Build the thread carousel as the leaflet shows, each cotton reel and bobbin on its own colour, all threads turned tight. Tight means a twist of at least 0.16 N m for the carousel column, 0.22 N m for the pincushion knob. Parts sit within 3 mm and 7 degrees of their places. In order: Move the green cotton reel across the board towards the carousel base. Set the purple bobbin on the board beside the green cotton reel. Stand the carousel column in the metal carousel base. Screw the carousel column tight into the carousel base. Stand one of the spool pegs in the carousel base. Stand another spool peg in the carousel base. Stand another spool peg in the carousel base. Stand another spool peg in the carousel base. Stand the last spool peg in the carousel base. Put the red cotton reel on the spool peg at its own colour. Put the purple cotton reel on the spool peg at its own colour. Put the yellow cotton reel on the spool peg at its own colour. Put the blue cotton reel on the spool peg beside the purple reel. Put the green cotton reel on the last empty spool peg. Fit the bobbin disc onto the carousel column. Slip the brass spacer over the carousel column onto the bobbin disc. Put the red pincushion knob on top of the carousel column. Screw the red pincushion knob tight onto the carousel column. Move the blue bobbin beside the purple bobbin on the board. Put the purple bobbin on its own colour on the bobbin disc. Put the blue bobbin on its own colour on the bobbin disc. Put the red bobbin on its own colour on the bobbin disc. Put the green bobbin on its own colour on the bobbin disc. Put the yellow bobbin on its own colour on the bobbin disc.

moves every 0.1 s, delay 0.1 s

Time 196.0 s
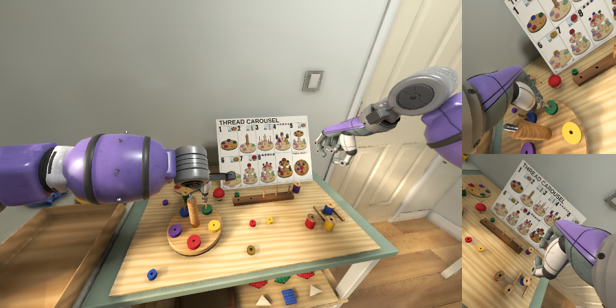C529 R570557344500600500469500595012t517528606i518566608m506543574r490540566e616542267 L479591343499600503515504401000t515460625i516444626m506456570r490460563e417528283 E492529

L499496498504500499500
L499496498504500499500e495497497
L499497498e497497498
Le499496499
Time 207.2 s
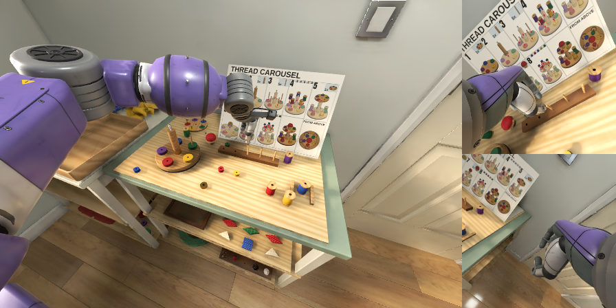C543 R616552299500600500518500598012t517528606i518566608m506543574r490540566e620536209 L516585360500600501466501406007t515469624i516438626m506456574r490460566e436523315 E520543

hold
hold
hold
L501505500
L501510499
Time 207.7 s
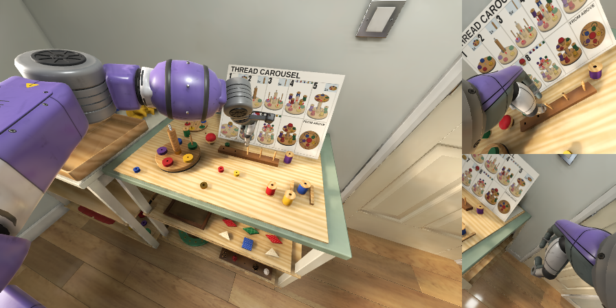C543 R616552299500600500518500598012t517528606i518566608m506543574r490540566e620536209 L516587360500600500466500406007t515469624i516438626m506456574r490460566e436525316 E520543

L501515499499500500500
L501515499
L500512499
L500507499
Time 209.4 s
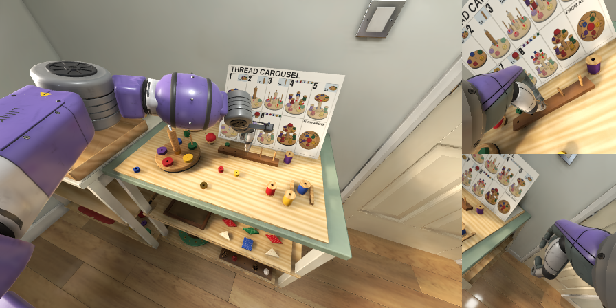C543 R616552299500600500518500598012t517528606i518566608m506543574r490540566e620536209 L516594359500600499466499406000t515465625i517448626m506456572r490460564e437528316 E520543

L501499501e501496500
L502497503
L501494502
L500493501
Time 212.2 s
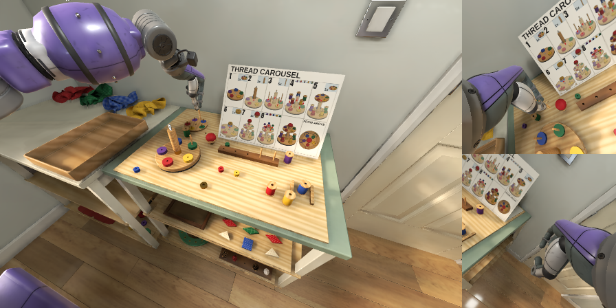C543 R616552299500600500518500598012t517528606i518566608m506543574r490540566e620536209 L468560375500600500466500406000t515465625i517448626m506456571r490460563e405519301 E520543

L456505492
L458508489e473507475
L458511486
L461514484
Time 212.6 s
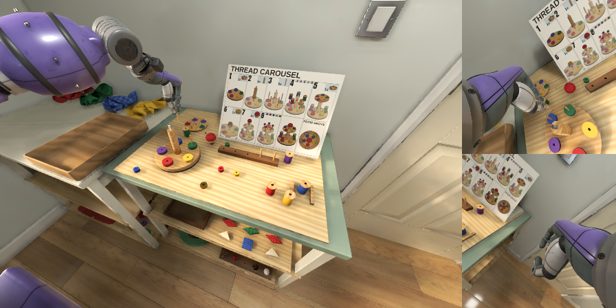C543 R616551299500600500518500598012t517528606i518566608m506543574r490540566e620536209 L450563370500600500466500406000t515465625i517448626m506456571r490460563e393523290 E520543

L464519483
L469525483
L474530483
L482532488
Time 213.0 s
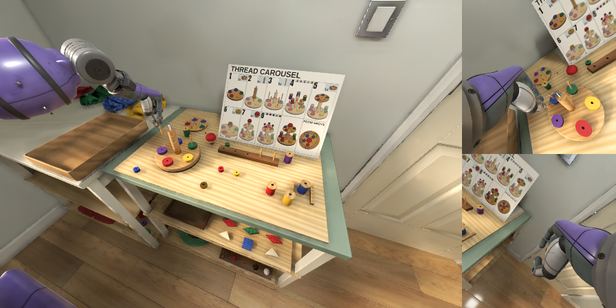C543 R616551299500600500518500598012t517528606i518566608m506543574r490540566e620536209 L436573363500600500466500406000t515465625i517448626m506456571r490460563e385528279 E520543

L491530493
L497522497
L499513499
L500506500
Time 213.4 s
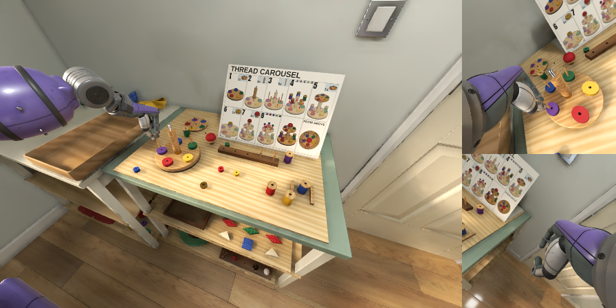C543 R616551299500600500518500598012t517528606i518566608m506543574r490540566e620536209 L434582361500600499466499406000t515465625i517448626m506456571r490460563e383530277 E520543

hold
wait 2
L501500501
L501501501
L501504501
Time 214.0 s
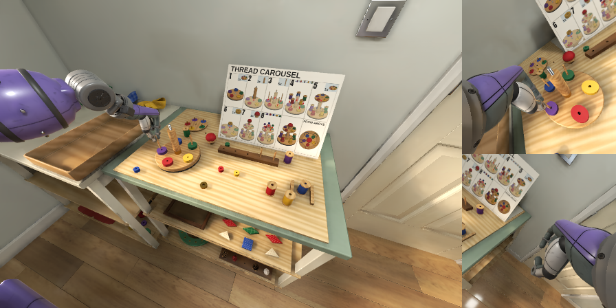C543 R616551299500600500518500598012t517528606i518566608m506543574r490540566e620536209 L434583361500600499466499406000t515465625i517448626m506456571r490460563e383530277 E520543

L500505500
L500504500
hold
hold
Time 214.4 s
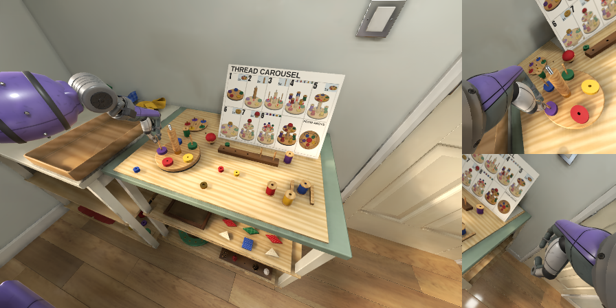C543 R616551299500600500518500598012t517528606i518566608m506543574r490540566e620536209 L434585362500600499466499406000t515465625i517448626m506456571r490460563e383530278 E520543

hold
L500501501499500501500
L500501501498500501500
L500502501498500501500
L500502501
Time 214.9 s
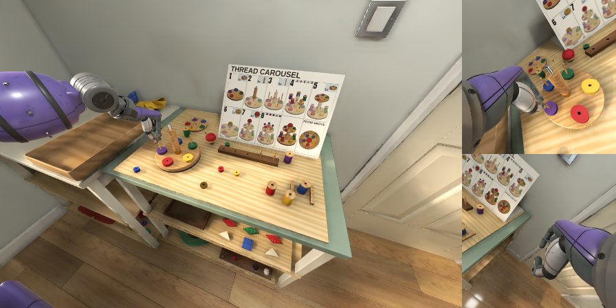C543 R616551299500600500518500598012t517528606i518566608m506543574r490540566e620536209 L434585362499600498466497406000t515465625i517448626m506456571r490460563e384530279 E520543

L500502500
hold
hold
hold
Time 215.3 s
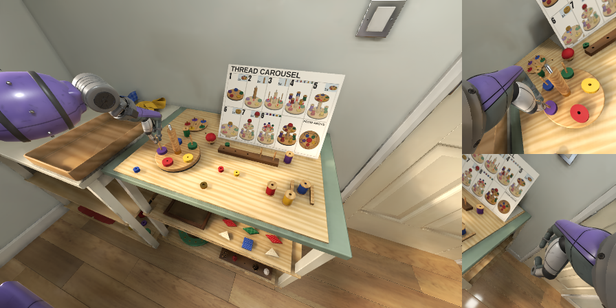C543 R616551299500600500518500598012t517528606i518566608m506543574r490540566e620536209 L434586362498600497466497406000t515465625i517448626m506456571r490460563e384530279 E520543

L500503500
L500506500
L500507500
L500506500
hold
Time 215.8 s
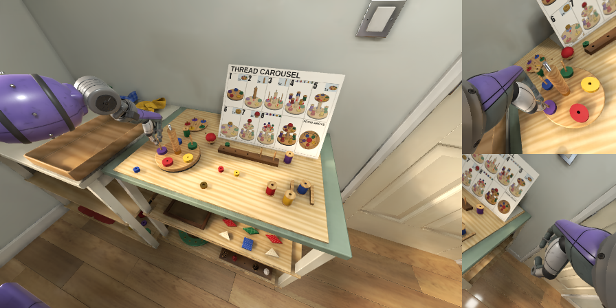C543 R616551299500600500518500598012t517528606i518566608m506543574r490540566e620536209 L434588362498600497466497406000t515465625i517448626m506456571r490460563e384531279 E520543

hold
hold
Lt500497499m500500499
Lt499500500m500500499
Lt500501500i500499500m500500501
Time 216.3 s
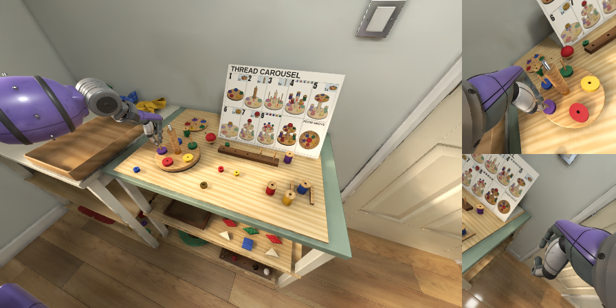C543 R616551299500600500518500598012t517528606i518566608m506543574r490540566e620536209 L434588362498600497466497406000t515466625i517449625m506456571r490460563e384531279 E520543

Lt500501500i499497501m500500501
Lt500501499i499496501
Lt500502499i499495501
Lt501506499i499488500m500500501r500500501
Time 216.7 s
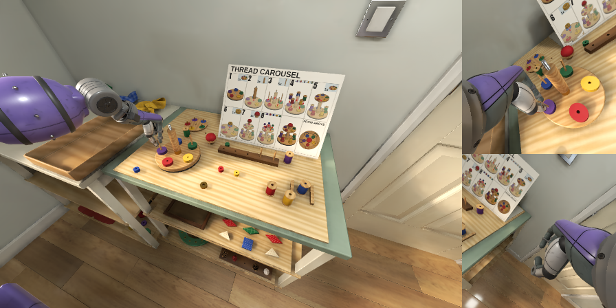C543 R616551299500600500518500598012t517528606i518566608m506543574r490540566e620536209 L434588362498600497466497406001t515468625i516448626m506456572r490460563e384531279 E520543

Li498487500m500500502r500500502
Lt500502500i499491499r500500502
Lt500499500
Lt500498500m500500501r500500501
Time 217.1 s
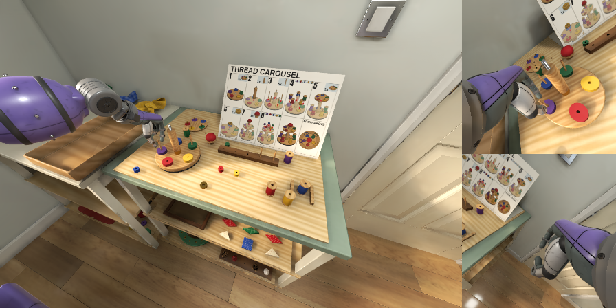C543 R616551299500600500518500598012t517528606i518566608m506543574r490540566e620536209 L434588362498600497466497406011t515473624i515436626m506456574r490460565e384531279 E520543

hold
L501497500
L501492500
L501484500
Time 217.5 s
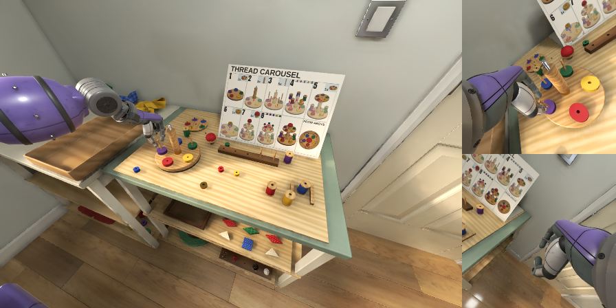C543 R616551299500600500518500598012t517528606i518566608m506543574r490540566e620536209 L434587362498600497466497406010t515471624i515436626m507456574r490460566e384530279 E520543

L501474500
L507464500
L517457499
Re500500501 L530456498500500500500e509486514
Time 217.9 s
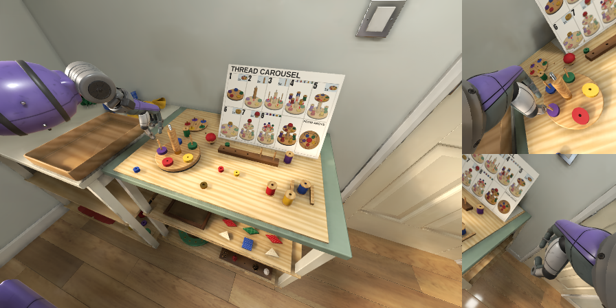C543 R616551299500600500518500598012t517528606i518566608m506543574r490540566e620536209 L435578362499600498466497406010t515471624i515436626m507456574r490460566e384529279 E520543

L541461498e514483519
L549469497e519482524
L553478497500500500500
L558483497
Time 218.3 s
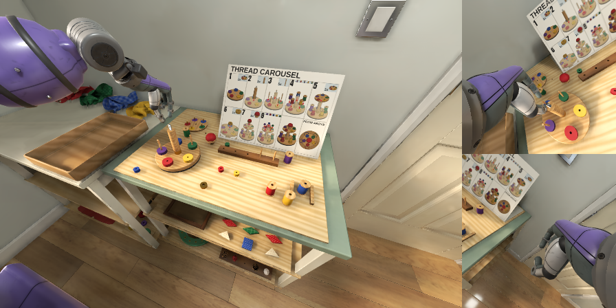C543 R616551299500600500518500598012t517528606i518566608m506543574r490540566e620537209 L454560361499600498466497406010t515471624i515436626m507456574r490460566e393521290 E520543

L560490496
L559494496e533486527
L558498497e537485526
L558501497501500499500e539487524
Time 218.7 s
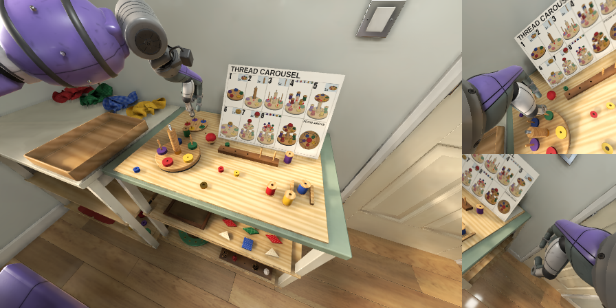C543 R616551299500600500518500598012t517528606i518566608m506543574r490540566e620537209 L479556359499600498466498406010t515471624i515436626m507456574r490460566e407515302 E520543

L560506496e544491524
L558510496e546495522
L558514496e548498520
L556521497e547503517
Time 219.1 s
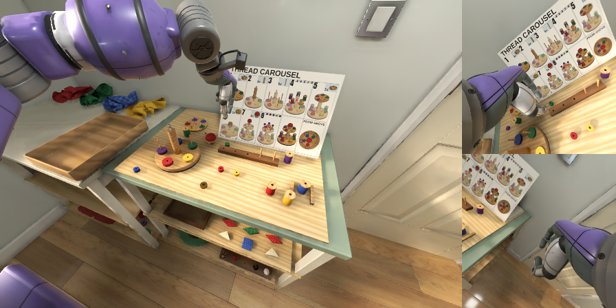C543 R616551299500600500518500598012t517528606i518566608m506543574r490540566e620537209 L503559357499600498466498406010t515471624i515436626m507456574r490460566e426512311 E520543

L552528497e545508514
L542535497501500500500
L532541498
L521541499501500499500
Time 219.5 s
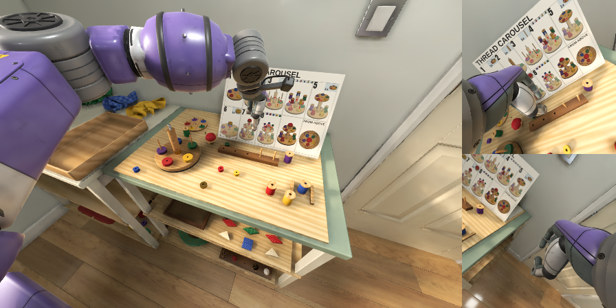C543 R616551299500600500518500598012t517528606i518566608m506543574r490540566e620537209 L524571356499600499466498406010t515471624i515436626m507456574r490460566e443517316 E520543

L511537499
L503527500e505512502
L500517500e502507501
L500508500e499503500
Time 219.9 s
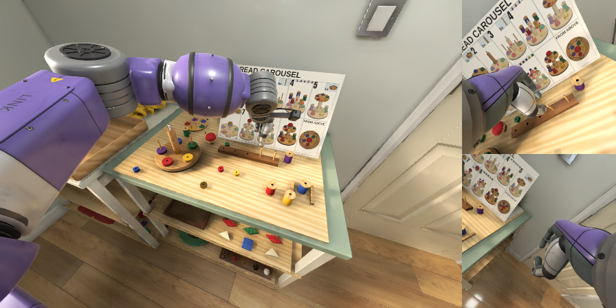C543 R616551299500600500518500598012t517528606i518566608m506543574r490540566e620537209 L528585356499600499466499406010t515471624i515436626m507456574r490460566e447523317 E520543

Le500500500
hold
hold
hold
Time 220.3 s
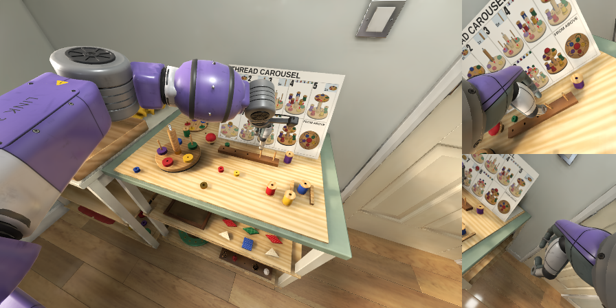C543 R616552299500600500518500598012t517528606i518566608m506543574r490540566e620537209 L528587356500600499466499406010t515471624i515436626m507456574r490460566e447524317 E520543

L500505500
L500510500501500500500
L500514500
L500514500501501499500
L499511499
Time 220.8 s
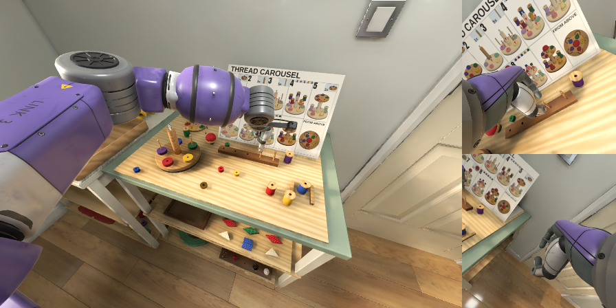C543 R616552299500600500518500598012t517528606i518566608m506543574r490540566e620537209 L528591356500600500466500406010t515471624i515436626m507456574r490460566e447527317 E520543

L499507499
L500503500
hold
hold
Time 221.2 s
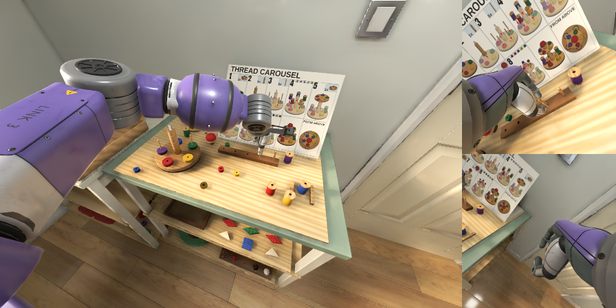C543 R616552299500600500518500598012t517528606i518566608m506543574r490540566e620537209 L528594356500600501466501406010t515471624i515436626m507456574r490460566e447528317 E520543

hold
Lt500495500i501506500
hold
Li501506500
Lt500496500i501506500
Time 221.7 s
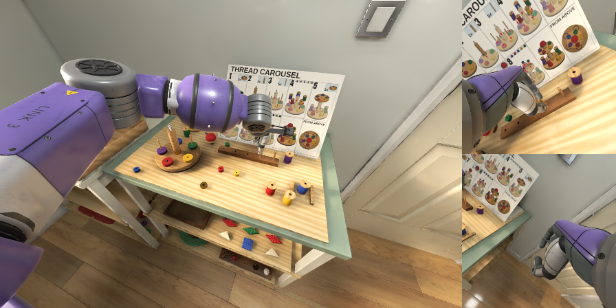C543 R616552299500600500518500598012t517528606i518566608m506543574r490540566e620537209 L528594356500600501466501406003t515466624i516441626m506456574r490460566e447528317 E520543

Lt499496500i500506500
Lt499496500i500506499
Li500503500
Lt501497499i501504499m500500499r500500499
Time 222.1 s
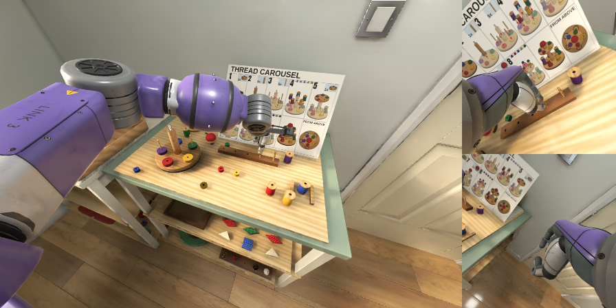C543 R616552299500600500518500598012t517528606i518566608m506543574r490540566e620537209 L528594356500600501466501406000t515464625i516446626m506456574r490460566e447528317 E520543

Lm500500498r500500498
Lt501496499i501506499m500500497
Lr500500498
hold
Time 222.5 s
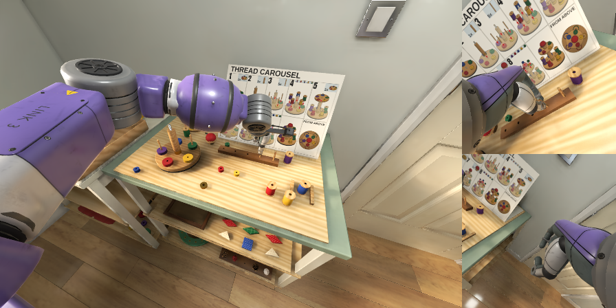C543 R616552299500600500518500598012t517528606i518566608m506543574r490540566e620537209 L528594356500600501466501406000t515464625i517447626m506456572r490460564e447528317 E520543

hold
L500499500
L500497500
L500495500
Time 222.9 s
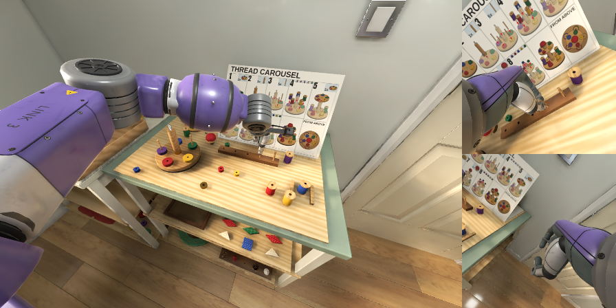C543 R616552299500600500518500598012t517528606i518566608m506543574r490540566e620537209 L528593356500600501466501406000t515465625i517448626m506456571r490460563e447528317 E520543

L500493500
L500492500
L501491500
L501490500
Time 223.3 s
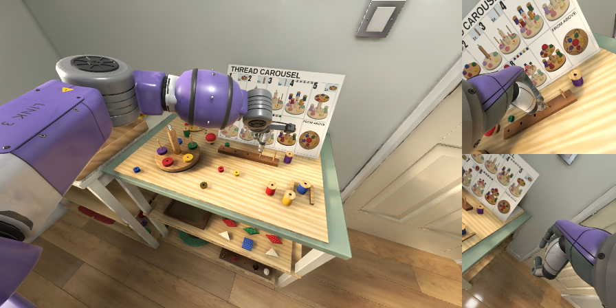C543 R616552299500600500518500598012t517528606i518566608m506543574r490540566e620537209 L528590356501600501466501406000t515465625i517448626m506456571r490460563e446526317 E520543

L500490500
L499494500
hold
hold
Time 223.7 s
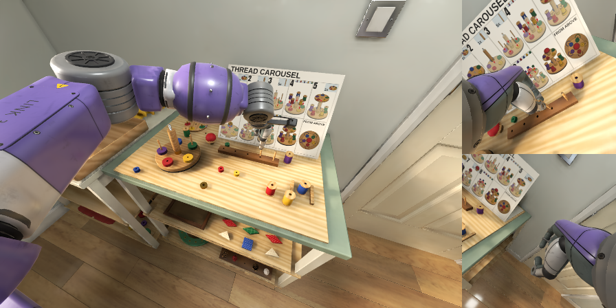C543 R616552299500600500518500598012t517528606i518566608m506543574r490540566e620537209 L528587356500600501466501406000t515465625i517448626m506456571r490460563e446525317 E520543

L500494500
L497489499500501500500
L485486499500503500500e483488497
L472488499500504500500
L460491498499504500500
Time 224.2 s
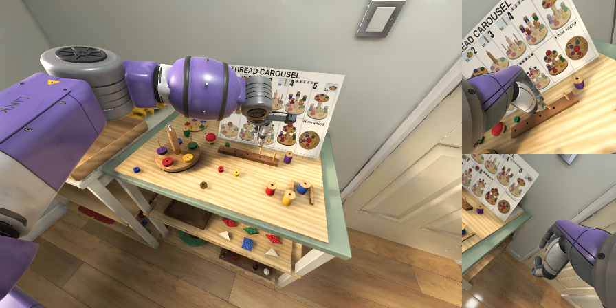C543 R616552300500600500518500598012t517528606i518566608m506543574r490540566e620537209 L524583356500600501463501407000t515465625i517448626m506456571r490460563e439522316 E520543

L452495496499505501500
L449495497500505500500
L448495497500505500500
Re500500501 L449496497499504501500e454500477
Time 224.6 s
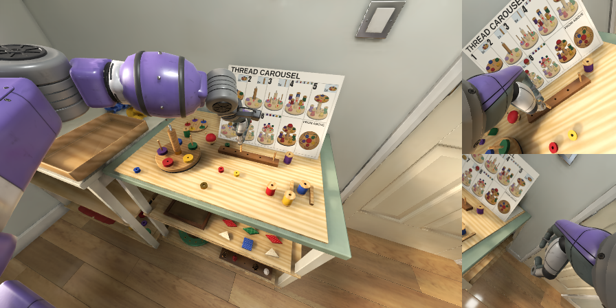C543 R616552300500600500518500598012t517528606i518566608m506543574r490540566e620537209 L504581354500600501457501410000t515465625i517448626m506456571r490460563e418523309 E520543

L448496497499504501500e457500474
L449496497499505500500e458503471
L449496496499505500500e460507469
L447497497500504500500e464507467
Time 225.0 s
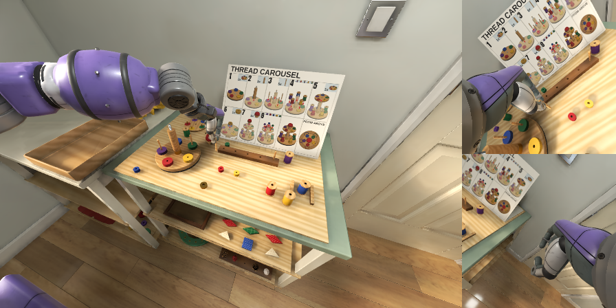C543 R616551299500600500518500598012t517528606i518566608m506543574r490540566e620537209 L482578353500600500451500413000t515465625i517448626m506456571r490460563e400523297 E520543

L450500497500504501500
L460506498499505501500
L472511498499505500500
L486512500500503500500
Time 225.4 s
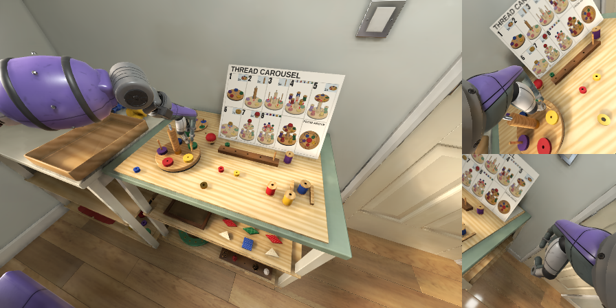C543 R616552299500600500518500598012t517528606i518566608m506543574r490540566e620537209 L463579352500600500445500417000t515465625i517448626m506456571r490460563e389527286 E520543

L495510500500502500500
L500506500
hold
hold
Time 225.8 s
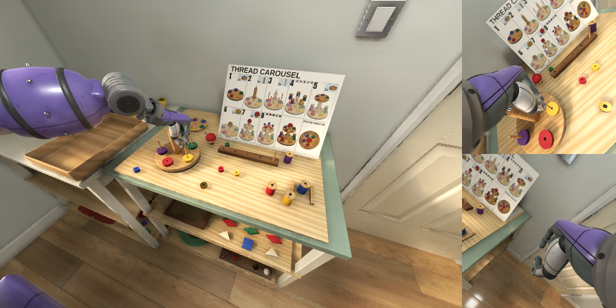C543 R616552299500600500518500598012t517528606i518566608m506543574r490540566e620537209 L461583352500600500443500418000t515465625i517448626m506456571r490460563e389528285 E520543

hold
L501501500
hold
L501504500
L500505500
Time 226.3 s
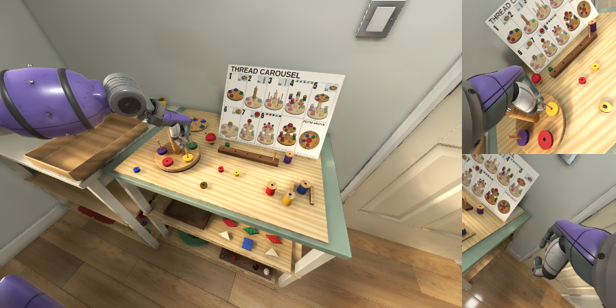C543 R616552299500600500518500598012t517528606i518566608m506543574r490540566e620537209 L461584352500600500443500418000t515465625i517448626m506456571r490460563e389528286 E520543

hold
hold
hold
L500502499
L500503500
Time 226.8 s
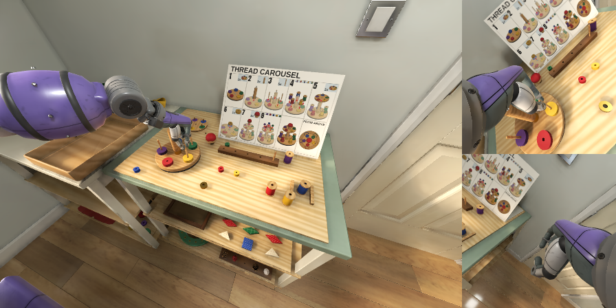C543 R616552299500600500518500598012t517528606i518566608m506543574r490540566e620537209 L461584352500600500443500418000t515465625i517448626m506456571r490460563e389528286 E520543

L500503500
L500503500
hold
hold
